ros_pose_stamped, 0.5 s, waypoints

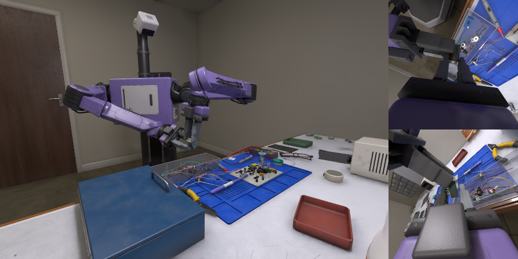R 343 294 109, 51 85 -15, 63 -49 -60, 32. L 365 305 140, -2 -19 -98, 49 85 -18, 24. Camera 1009 419 294, -97 -15 -19, -15 99 -1
right_pose: {position: {x: 0.3426, y: 0.2935, z: 0.1089}, orientation: {x: -0.745, y: -0.143, z: -0.432, w: 0.487}}
right_gripper: {position: 0.0317}
left_pose: {position: {x: 0.3648, y: 0.3051, z: 0.1400}, orientation: {x: 0.252, y: 0.963, z: -0.095, w: 0.015}}
left_gripper: {position: 0.0243}

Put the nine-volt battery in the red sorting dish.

right_pose: {position: {x: 0.3301, y: 0.2705, z: 0.1142}, orientation: {x: -0.745, y: -0.144, z: -0.431, w: 0.488}}
left_pose: {position: {x: 0.3786, y: 0.3279, z: 0.1397}, orientation: {x: 0.278, y: 0.957, z: -0.077, w: 0.005}}
left_gripper: {position: 0.0146}
